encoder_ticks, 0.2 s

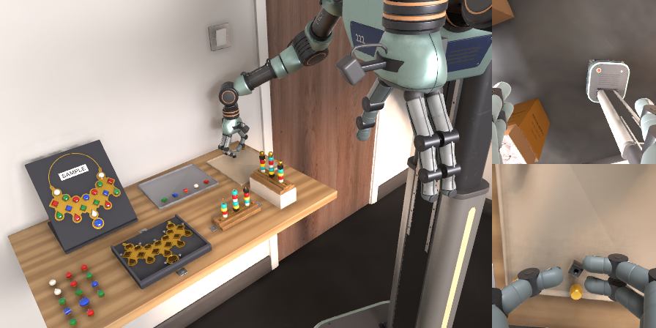R joints -10 47 69 52 -66 -47, 324 -575 24, 0 0 -100, 86 50 0, 18, tips 0 -19 130, 12 16 130, -12 17 131. L joints 16 99 128 -73 97 -52, 349 383 496, 0 0 -100, 0 -100 0, 126, tips 0 75 145, 12 -74 147, -12 -74 147. Torso joints 896. Base. Camera 630 745 739, -22 -84 -49, -95 29 -8
1937,2579,2828,2638,1293,1512,18,0,-19,130,12,16,130,-12,17,131,2231,3178,3510,1220,3151,1459,126,0,75,145,12,-74,147,-12,-74,147,896,0,0,2048

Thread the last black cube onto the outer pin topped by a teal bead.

1957,2560,2795,2622,1301,1490,18,0,-19,130,12,16,130,-12,18,131,2231,3177,3509,1220,3152,1458,126,0,75,145,12,-74,147,-12,-74,147,896,0,0,2048
